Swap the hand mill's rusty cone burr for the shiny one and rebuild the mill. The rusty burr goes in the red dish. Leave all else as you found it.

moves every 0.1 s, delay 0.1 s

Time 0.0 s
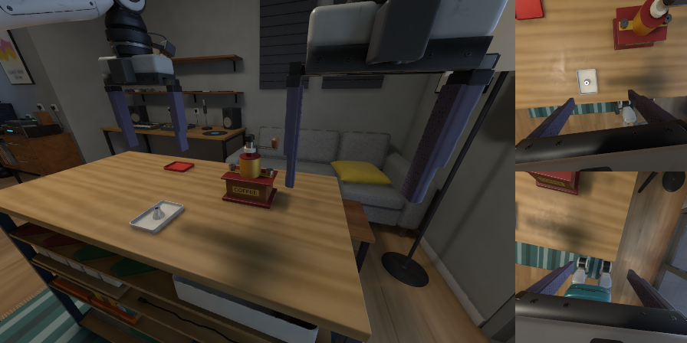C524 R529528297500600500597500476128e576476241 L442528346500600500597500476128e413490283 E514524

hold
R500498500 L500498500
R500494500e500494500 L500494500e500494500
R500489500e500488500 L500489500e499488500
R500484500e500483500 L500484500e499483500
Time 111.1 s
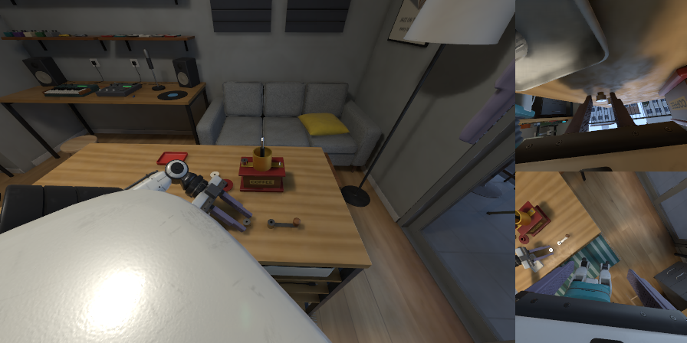C542 R563521274500600500569500427128e572470201 L492623325578556471535500594042e397586283 E547542

L500488500
L500477500
L500468500
L500465501501506501500
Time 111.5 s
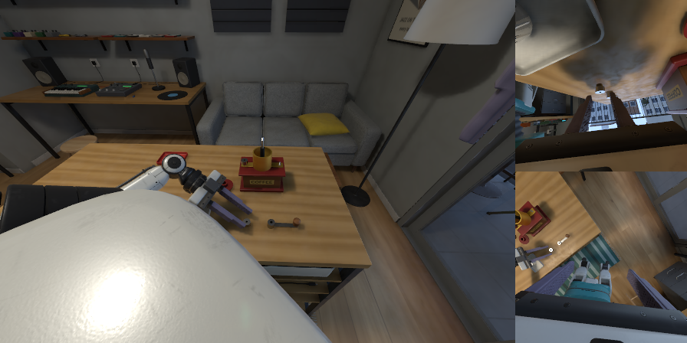C542 R563521274500600500569500427128e572470201 L492614325578556471535500594042e396584284 E547542

L498468504503522505500
L496474508504534507497
L496484509504529506500
L497493507503518503500
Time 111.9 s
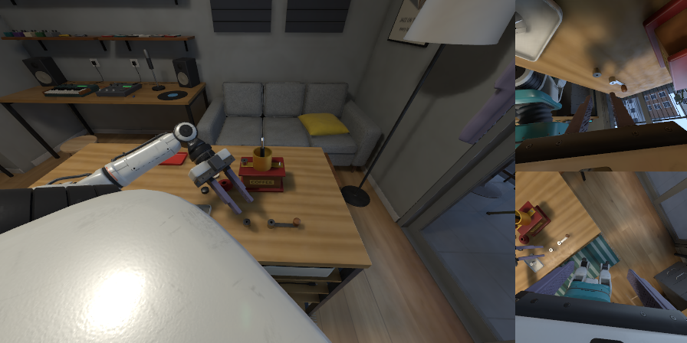C542 R563521274500600500569500427128e572469201 L491603328557564448568500574042e400571310 E547542

L497496504503513502500
L497497504503513502500
L498498505503513502500
L499498505503513502500
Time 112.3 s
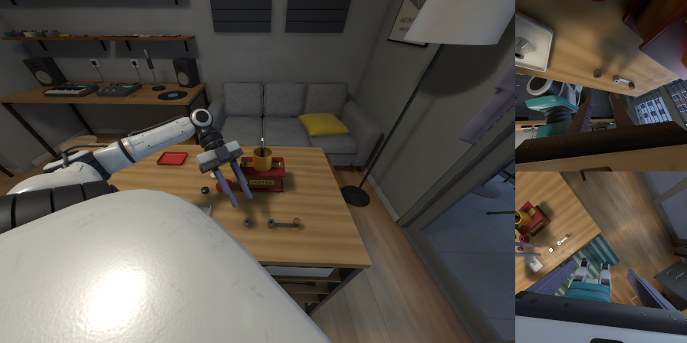C542 R563521274500600500569500427128e572469201 L490602330543567440581500558039e404561321 E547542

L498497505503513502500
L496497506503513502500e514491515
L496497506504515501500e521514512
L497497507504518501500
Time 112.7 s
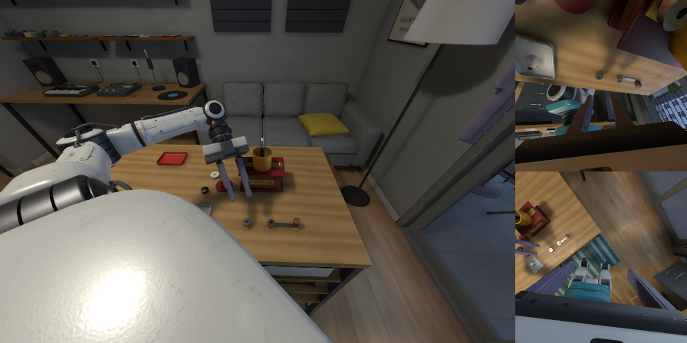C542 R563521274500600500569500427128e572470201 L488600332528572436592500540039e411558329 E547542

L498497508505519501500
L498497509505520501500e528507514
L497497509505520501500e522489516
L497496510506520501497e516475516
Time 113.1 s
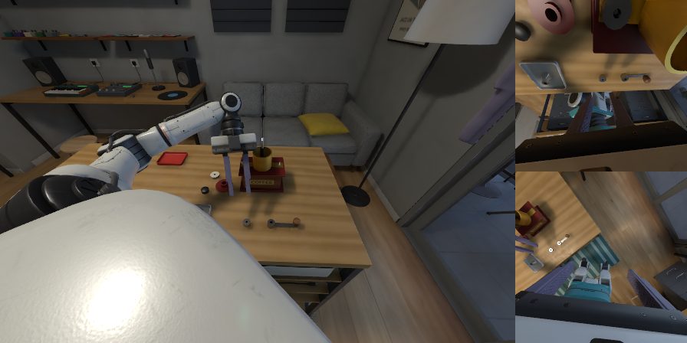C542 R563521274500600500569500427128e572470201 L487599336507576436599500510039e423560336 E547542

L497496510506521500500e514470515
L497496511506521499500e514470513
L497496512506521499500e513472510
L497496512506522499500e515474509
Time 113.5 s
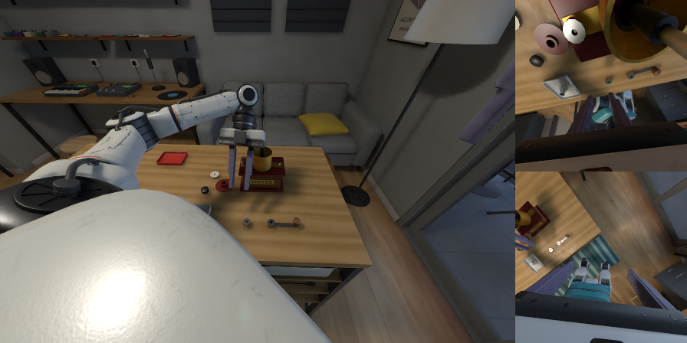C542 R563521274500600500569500428128e572469201 L486597341488582444598500478036e429548341 E547542

L497495515507528497500e515473508
L497493521509537495500e516473507
Re501499500 L498491526510544493497e514476504
L499491528509550491500e506478501
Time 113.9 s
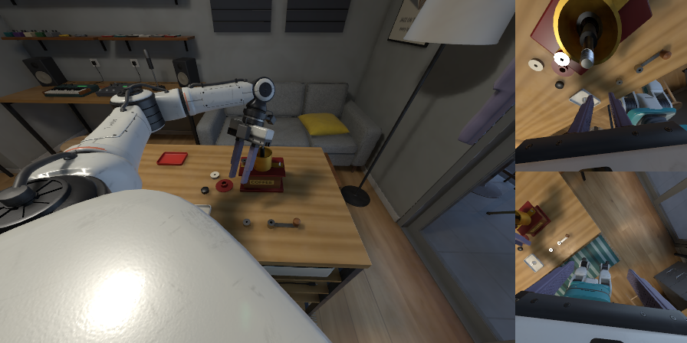C542 R563521274500600500569500427128e572470201 L484595350469589467573499431036e435537344 E547542

L500490530507553489500e498485499
L502489530505554487500e488492496
L504490529502554486500e481497494
L505489527499554486500e477499492
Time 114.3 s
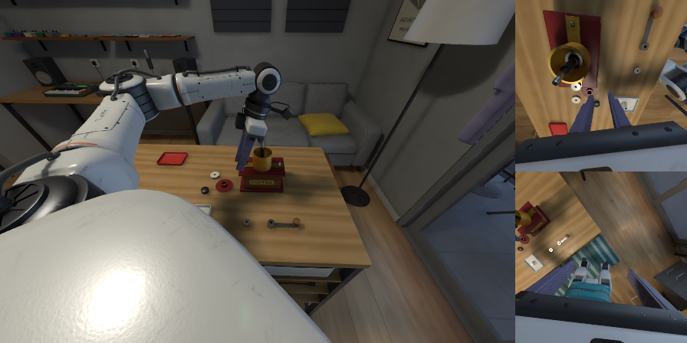C542 R563521274500600500569500427128e572470201 L485590363474596499500499400033e431532343 E547542

L506489525497554487497
L506489523495553488500
L505492521493550489500
L504500516493540492500
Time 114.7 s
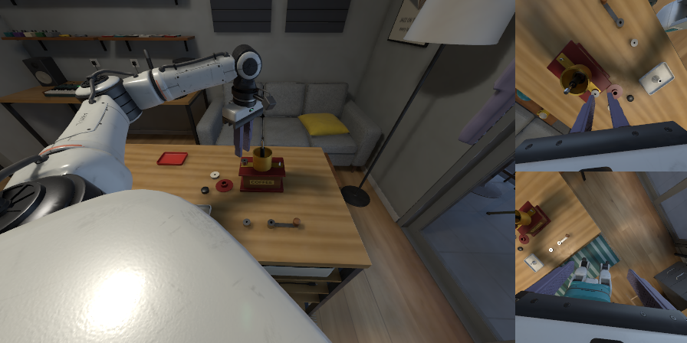C542 R563521274500600500569500427128e572470201 L487585373495600504429500430030e424533340 E547542

L502507510495528496500
L501506505497515498500
hold
L500500500
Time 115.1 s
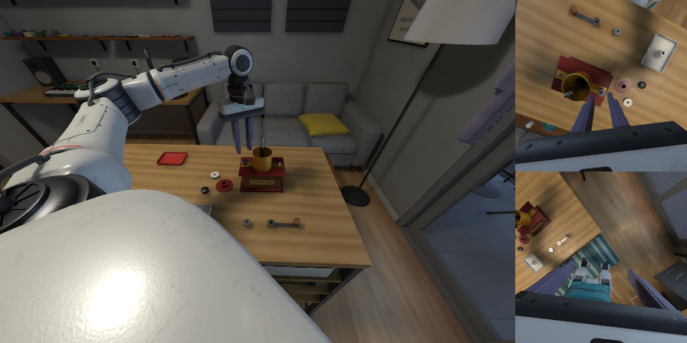C542 R563521274500600500569500427128e572470201 L488587376500600499413500451030e424534340 E547542

hold
hold
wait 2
L500513500
L500525500
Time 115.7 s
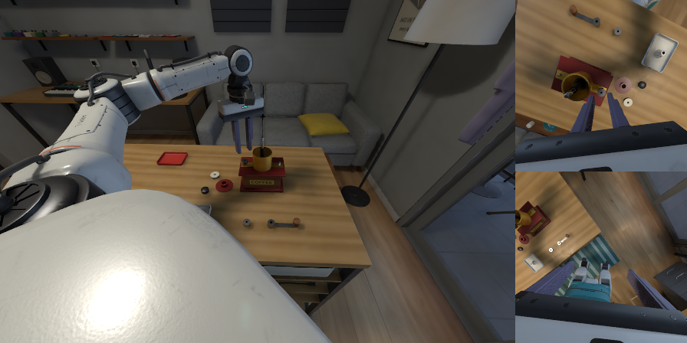C542 R563521274500600500569500427128e572470201 L488588376500600500413500451030e423534340 E547542

L499529500
L500525499
L500514499
L500504500
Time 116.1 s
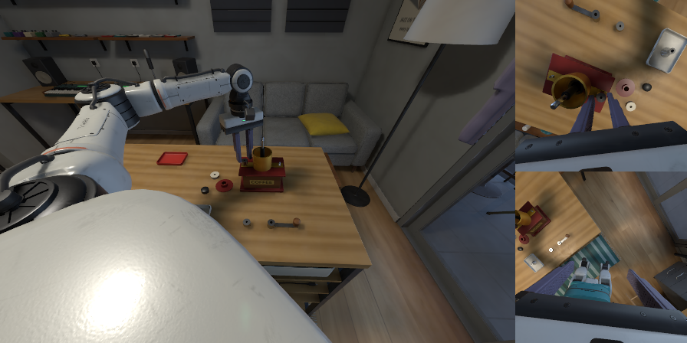C542 R563521274500600500569500427128e572470201 L488599375500600500413500451030e422536339 E547542

hold
L500500500501500500470
hold
hold
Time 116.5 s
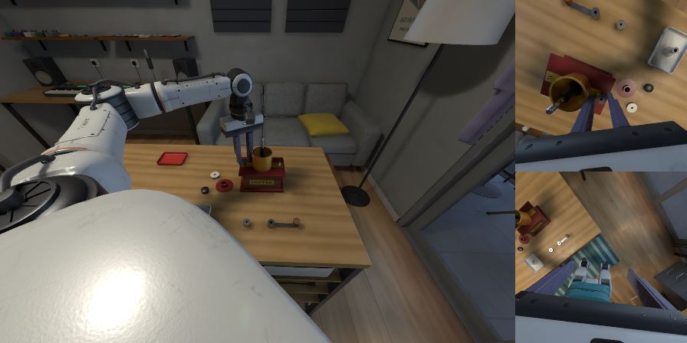C542 R563521274500600500569500427128e572470201 L488600375500600501413501451030e422536339 E547542

hold
hold
hold
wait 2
L500500500499477500500
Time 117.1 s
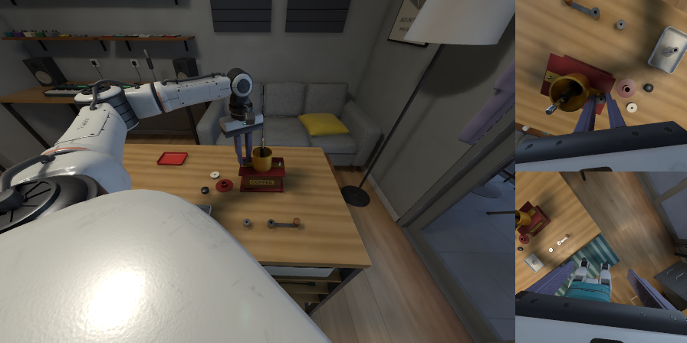C542 R563521274500600500569500427128e572470201 L488600375500600501413500451023e422536339 E547542

L500500500499454500500e502497500
L500500500500445500500
L500500500500445501500
L500500500500445501500
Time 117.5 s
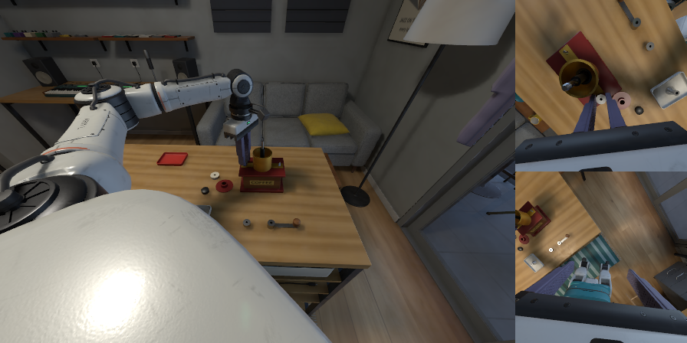C542 R563522274500600500569500427128e572470201 L488600376500600500471500404023e422536339 E547542

L500500500500445500500
L500500500500445500500
Re500501500 L500500500500445500500e500497500
L500500500500445500500
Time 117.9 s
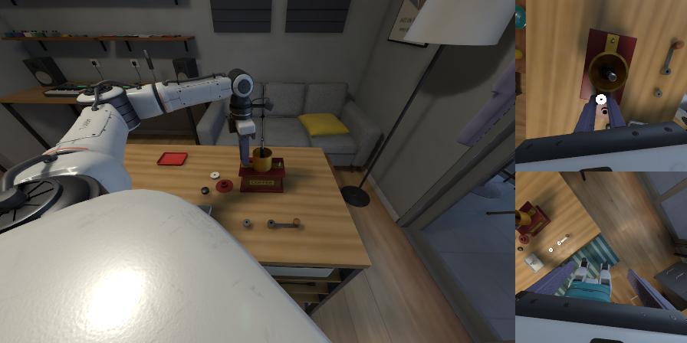C542 R563521274500600500569500427128e572470201 L488600376500600500551500414023e423536339 E547542

L500500500500445500500
L500500500500445500500
L500500500500444500500
L500500500500444500500
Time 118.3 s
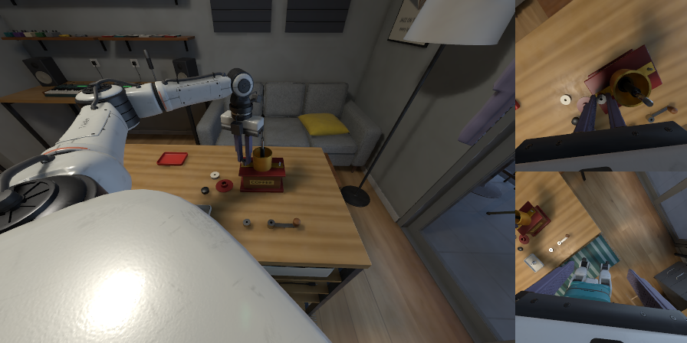C542 R563521274500600500569500427128e572470201 L488600376500600500598500480023e422536339 E547542

L500500500500445500500e500498499
L500500499500445500500
L501500500500445500500
L501500500500445500500
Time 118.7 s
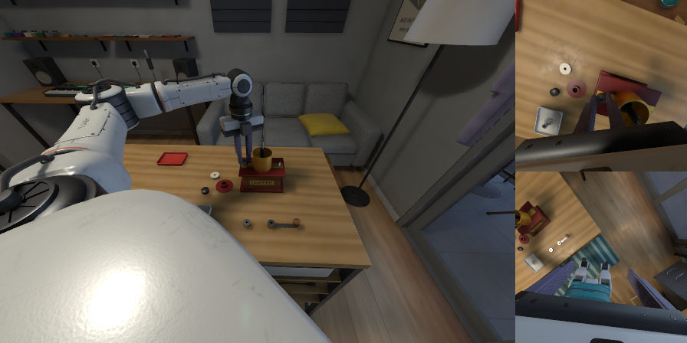C542 R563522274500600500569500427128e572470201 L488600376500600500580500560023e422536339 E547542

L501500500500445500500
L501500500500445500500
Re500501500 L501500500500449500510e499497500
L501500500500468499507
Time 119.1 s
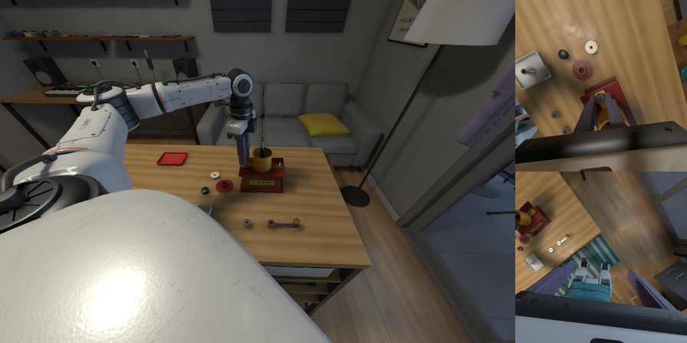C542 R563521274500600500569500427128e573470201 L488600376500600500512500599023e422536339 E547542

L501500500500488499500
L499500500500498500500
L499500500500504500500
L500500500500525500500
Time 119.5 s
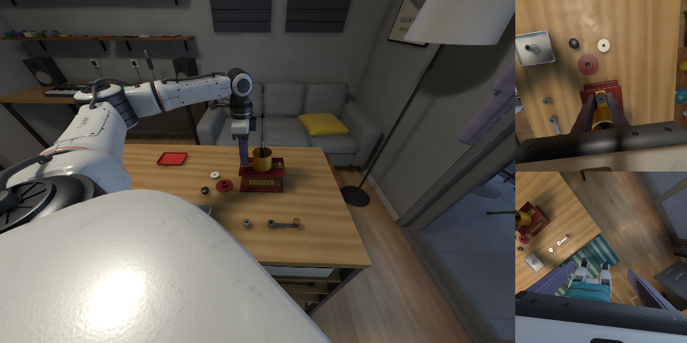C542 R563521274500600500569500427128e572470201 L488600376500600500504500600030e422536339 E547542

L500500500500548500500
L500500500500558500500
L500500500500559500500
L500500500500559500500
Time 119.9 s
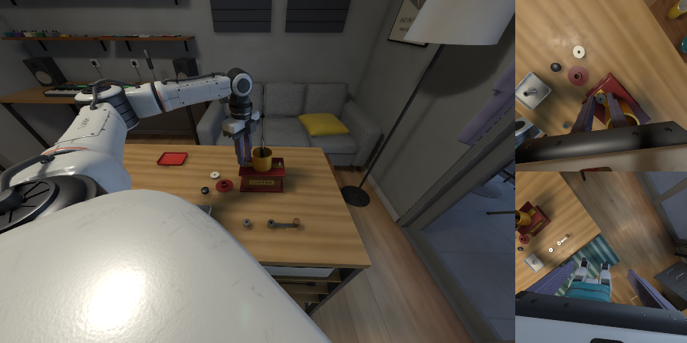C542 R563521274500600500569500427128e572470201 L488600375500600500574500567030e422536339 E547542

Re500501500 L500500500500559500500e500497500
L500500500500559500500
L500499500500559500500
L500500500500559500500
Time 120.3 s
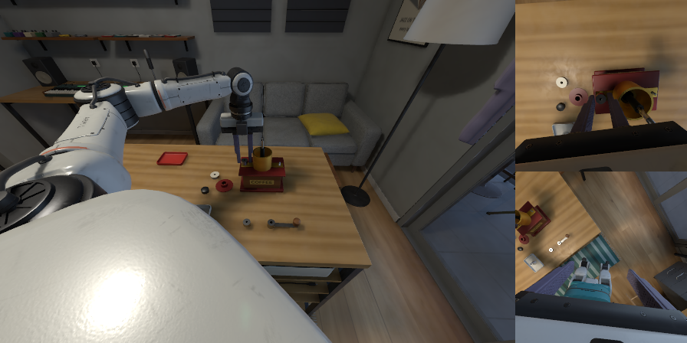C542 R563521274500600500569500427128e572470201 L488599376500600499599500484030e422536339 E547542

L500500500500559500500
L500500500500559500500
L500500500501559500500e500498499
L500500500501559500500
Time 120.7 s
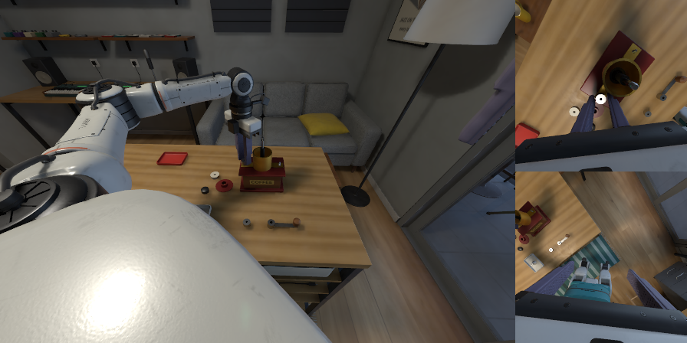C542 R563521274500600500569500428128e572470201 L488599375500600500550500413030e422536339 E547542

L500500500500559500500
L499500500500559500500
L500500500500559500500
L500500500500560500500e501498499
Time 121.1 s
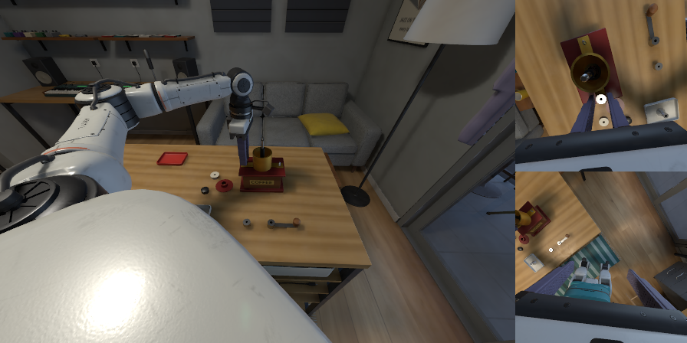C542 R563521274500600500569500427128e572470201 L488600375500600500463500407030e422536339 E547542

L500500501500560500500
L500500500500559500500
L500500500500559500500
L500500500500559500500
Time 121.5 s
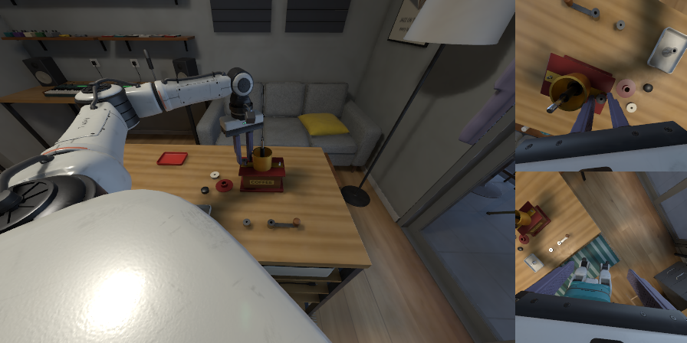C542 R563521274500600500569500427128e572470201 L488599376500600500404500471030e422536339 E547542

L500500500500559500500
L500500500500559499500e499498499
L500500500500555499470
L500500500500534500500
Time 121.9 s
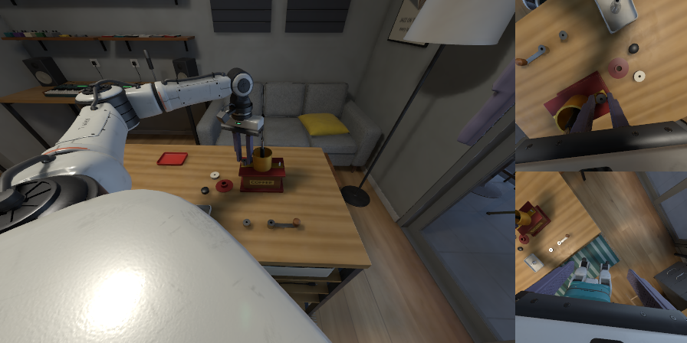C542 R563522274500600500569500428128e573470201 L488600376500600500416500555030e422537339 E547542

L500501500500512500500
hold
hold
hold
hold
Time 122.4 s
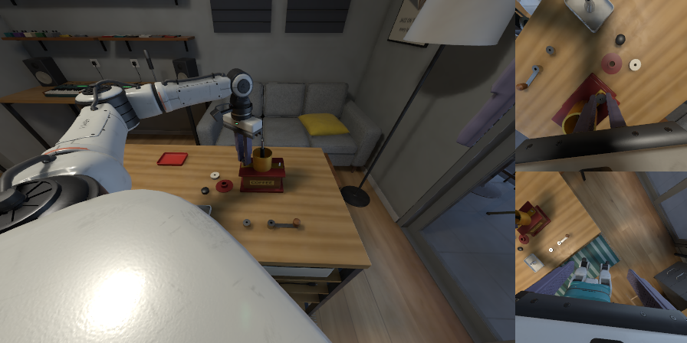C542 R563522274500600500569500427128e573470201 L488600376500600500423500563024e422537339 E547542

hold
L500500500500475500500
L500500500500450500500
L500500500500442500500
Re500501500 L500500500500441500500e500497500
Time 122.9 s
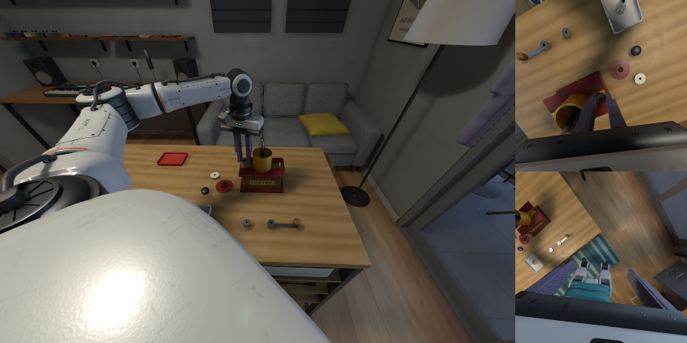C542 R563522274500600500569500427128e573470201 L488600376500600500400500510024e422537339 E547542

L500500500500441500500
L500500500500441500500
L500500500500441500500
L501500500500441500500
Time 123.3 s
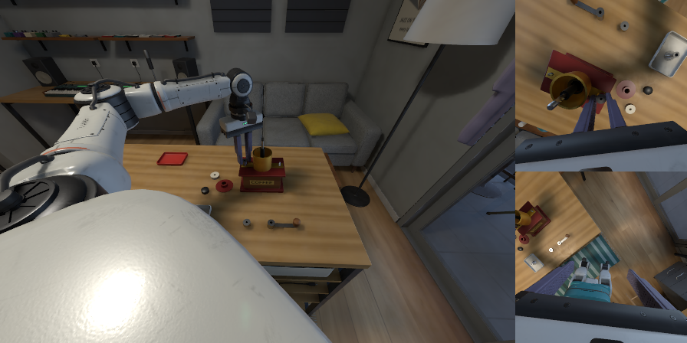C542 R563521274500600500569500427128e573470201 L488600376500600500430500428024e422536339 E547542

L501500500500441500500
Re500501500 L501500500500440500500e501497501
L501500500500440500500
L501500500500441500500
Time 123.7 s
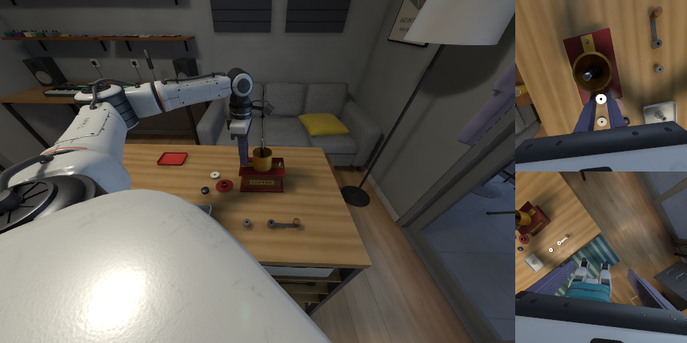C542 R563521274500600500569500427128e573470201 L488599376500600500513500401024e422536339 E547542

L501500500500441500500
L501500500500441500500
L501500500500441500500
L501500500500441500500e501498499
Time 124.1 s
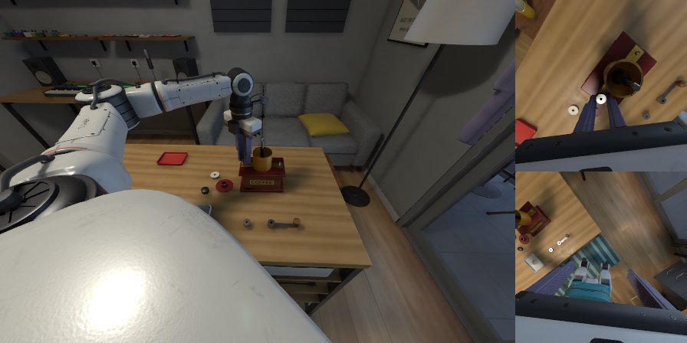C542 R563521274500600500569500427128e573470201 L488599375500600500585500448024e422536339 E547542

L501500500500441500500
L501499500500441500500
L500499500500441500500
L500499500500441500500
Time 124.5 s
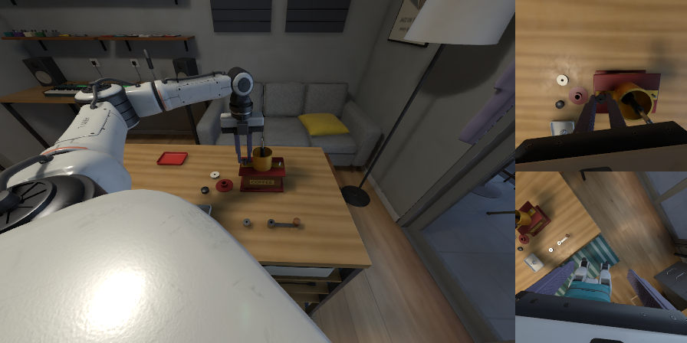C542 R563521274500600500569500427128e573470201 L488599375500600500594500534024e422536339 E547542

L500499500500440500500e500497499
L500499500500440500500
L500499500500441500500
L500499500500445500510
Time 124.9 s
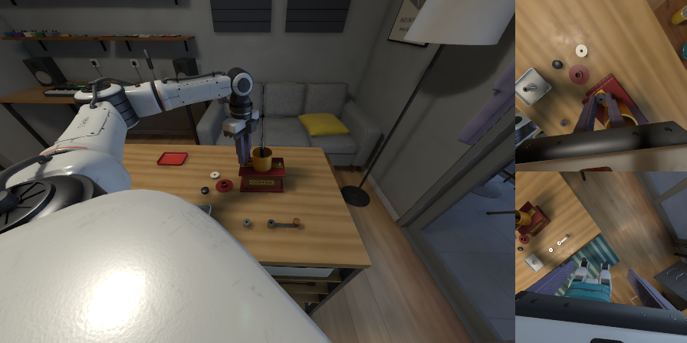C542 R563521274500600500569500427128e573470201 L488599375500600500532500595024e422536339 E547542

L500499500500465500506
hold
hold
L500501500500504500500
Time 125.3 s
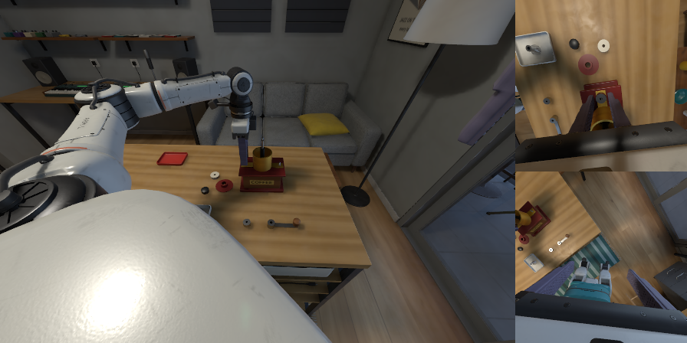C542 R563521274500600500569500427128e573470201 L488599376500600500502500600034e422536339 E547542

L500501500500525500500
L500500500500547500500
L500500500500557500500
L500500500500559500500e501498499
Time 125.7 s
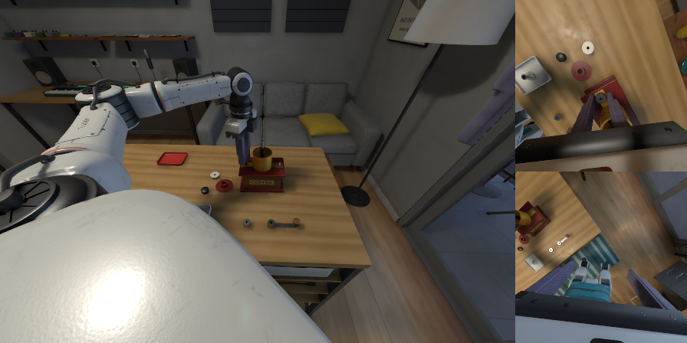C542 R563521274500600500569500427128e573470201 L488599376500600500557500582030e422536339 E547542

L500500500500560500500
L500500500500560500500
L500500500500559500500
L500500500500559500500
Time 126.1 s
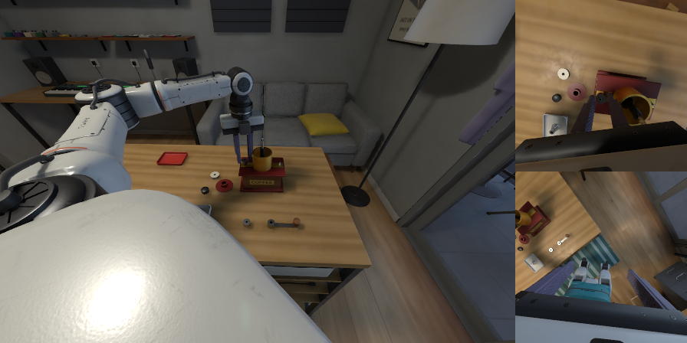C542 R563521274500600500569500427128e573470201 L488599376500600500600500506030e422536339 E547542

L500500500500559500500e501498499
L500500500500559500500
L500500500500559500500
L500501500500559500500
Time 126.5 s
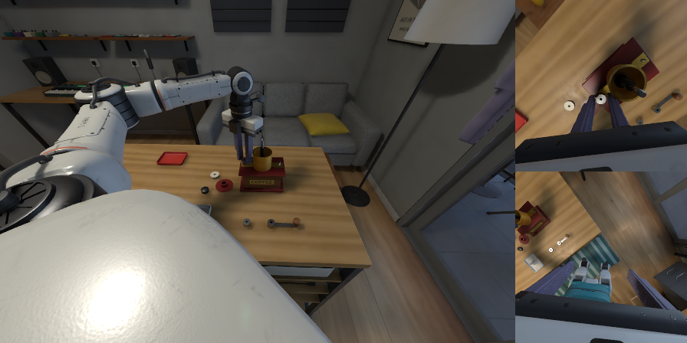C542 R563521274500600500569500427128e572470201 L488599376500600500567500426030e422536339 E547542

L500500500500559500500
L500500500500559500500e500498499
L500500500500559500500
L500500500501559500500
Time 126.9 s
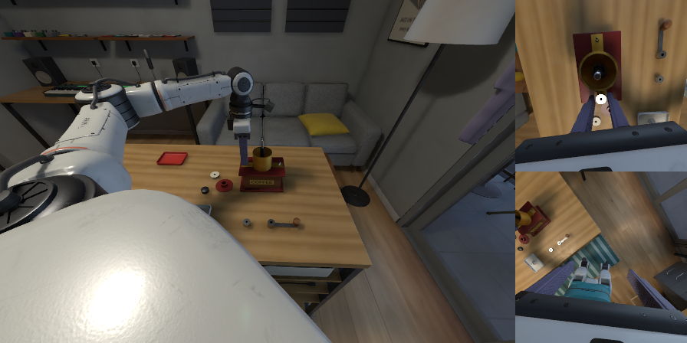C542 R563521274500600500569500428128e572470201 L488599376500600500485500401030e423536339 E547542

L500500500501559500500
L500500500500559500500
L499500500500559500500e500498499
L500500501500559500500
